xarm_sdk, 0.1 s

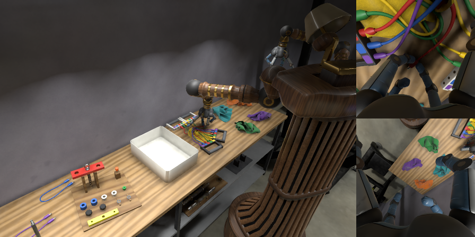R 567 -154 526, 0 0 -100, 88 47 0, 163, tips 0 -148 155, 80 0 179, 0 35 132, -80 0 179. L 650 342 18, -1 1 -100, -6 100 1, 165, tips 0 150 153, 15 0 178, 0 -34 132, -13 0 178. Base. Camera -901 1089 1170, 80 -26 -54, -28 -96 5
right.set_servo_cartesian([566.6, -153.5, 525.9, 179.8, 0.1, 117.8])
right.set_gripper_position(709)
right.move_thumb(0.0, -148.0, 154.8)
right.move_index(80.2, -0.2, 179.2)
right.move_middle(0.2, 34.5, 131.9)
right.move_ring(-80.1, -0.1, 178.8)
left.set_servo_cartesian([649.8, 342.4, 17.6, 179.7, -0.3, -176.7])
left.set_gripper_position(718)
left.move_thumb(0.0, 150.4, 152.8)
left.move_index(15.4, 0.3, 178.4)
left.move_middle(0.1, -34.2, 132.3)
left.move_ring(-13.3, -0.2, 178.0)
base.move(0.0, 0.0, 0.0)

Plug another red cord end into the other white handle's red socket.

right.set_servo_cartesian([566.8, -153.5, 525.9, 179.9, 0.1, 117.7])
right.set_gripper_position(708)
right.move_index(80.1, -0.4, 179.1)
right.move_middle(0.2, 34.7, 132.1)
right.move_ring(-79.6, -0.4, 178.4)
left.set_servo_cartesian([650.0, 341.9, 16.3, 179.7, -0.3, -176.8])
left.move_thumb(0.0, 149.9, 152.4)
left.move_index(8.0, -0.2, 174.0)
left.move_middle(0.1, -33.7, 132.7)
left.move_ring(-4.0, -0.2, 172.5)
base.move(0.1, 0.0, 0.0)
